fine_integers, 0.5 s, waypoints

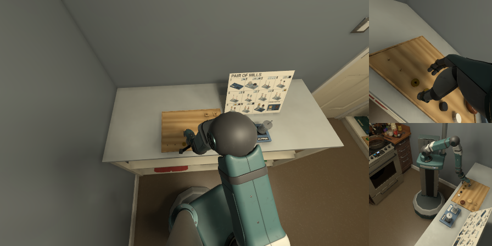R 132 497 63, -9 3 -100, 31 95 0, 64, tips 15 7 125, 24 86 126, 6 86 126. Base. Head 62 62. Camera -30 231 885, 22 42 -88, 88 -47 0
13156,49689,6324,-4791,-30052,-219,6421,1527,696,12466,2411,8607,12569,629,8626,12552,0,0,0,10827,10808

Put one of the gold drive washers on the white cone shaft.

12014,50014,5981,-4554,-30024,-246,6431,1537,638,12462,2361,8752,12570,628,8381,12450,2,0,-2,10822,10807
